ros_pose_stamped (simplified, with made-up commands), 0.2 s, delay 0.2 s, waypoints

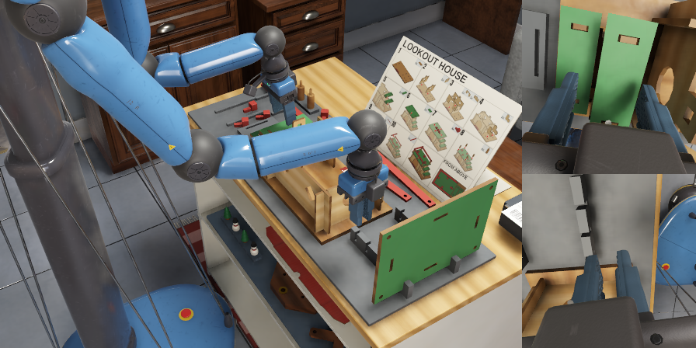R 575 -117 167, 1 0 -100, -80 -59 -1, 17. L 414 287 154, 13 9 -99, 51 -86 -1, 58. Base. Camera 430 -1030 1063, -5 76 -65, 100 3 -5
right_pose: {position: {x: 0.5752, y: -0.1167, z: 0.1675}, orientation: {x: -0.893, y: 0.451, z: -0.007, w: 0.002}}
right_gripper: {position: 0.0167}
left_pose: {position: {x: 0.4139, y: 0.2870, z: 0.1535}, orientation: {x: -0.961, y: -0.265, z: -0.076, w: 0.024}}
left_gripper: {position: 0.0578}
base: {forward: 0.0000, left: 0.0000, turn_left: 0.000}

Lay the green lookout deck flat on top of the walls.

right_pose: {position: {x: 0.5948, y: -0.1223, z: 0.1983}, orientation: {x: -0.947, y: 0.321, z: -0.026, w: 0.007}}
right_gripper: {position: 0.0317}
left_pose: {position: {x: 0.3927, y: 0.3545, z: 0.1484}, orientation: {x: -0.964, y: -0.265, z: -0.031, w: 0.013}}
base: {forward: 0.0002, left: 0.0000, turn_left: 0.000}
